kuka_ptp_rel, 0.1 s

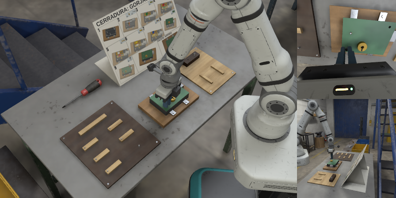R joints 17 27 134 5 17 -172, 419 -104 65, 2 2 -100, -50 -86 -3, 8. Torso joints 589. Base. Camera 415 720 1124, 6 -62 -78, -100 -9 0

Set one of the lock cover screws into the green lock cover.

PTP_REL {A1 -0.02, A2 0.24, A3 0.00, A4 0.06, A5 -0.24, A6 -0.05}
GRIP(0.0)
